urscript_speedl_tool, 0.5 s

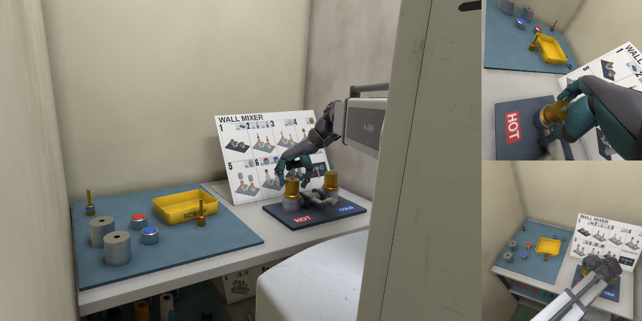R 159 333 927, 0 100 0, -94 0 33, 47, tips 15 17 122, 24 78 123, 6 79 123, -7 28 68, -17 31 59. Base. Camera 433, 1 28 96, 100 -2 0

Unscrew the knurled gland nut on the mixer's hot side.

speedl(in_tool([-0.001, 0.002, 0.000, 0.00, 0.01, 1.98]), a=5)
rq_move(110)
set_thumb([0.000, 0.000, 0.000])
set_index([0.001, -0.003, 0.002])
set_middle([0.000, 0.000, 0.000])
set_ring([-0.003, 0.005, 0.014])
set_little([-0.001, 0.005, 0.016])
set_base([0.000, 0.000, 0.000])
